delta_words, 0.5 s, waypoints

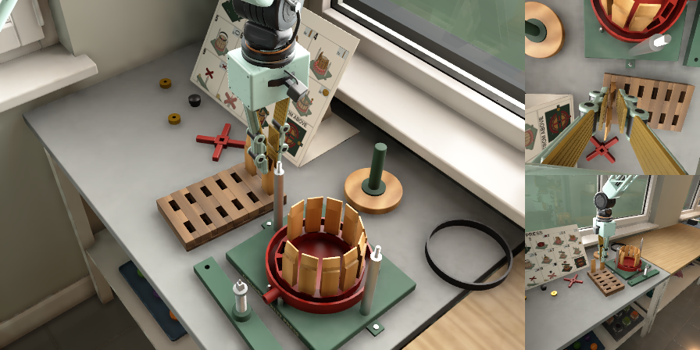R 4 788 836, -1 100 0, -84 -1 -53, 17. Base. Camera 906, -1 71 71, 100 1 0

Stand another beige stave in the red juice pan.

R down 17 near 1 tipright 1 close 17 B500500500
